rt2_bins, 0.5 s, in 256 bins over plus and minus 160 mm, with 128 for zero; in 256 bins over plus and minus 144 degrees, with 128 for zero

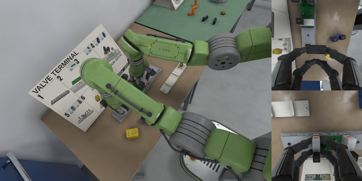R 551 60 59, 1 0 -100, -1 100 0, 16, tips 18 -17 146, 18 15 146, -18 15 146, -18 -17 146. L 512 243 125, 0 0 -100, -100 -2 0, 47, tips 19 30 146, 18 -33 146, -18 -6 146, -18 3 146. Base. Camera 228 330 699, 42 -28 -86, -77 -61 -18

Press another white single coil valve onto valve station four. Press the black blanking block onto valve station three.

0 124 121 162 128 128 133 209 128 125 128 128 132 127 128 132 127 128 125 128 128 128 128 128 128 128 190 128 128 128 128 128 128 128 128 128 128 128 128 128 128 128
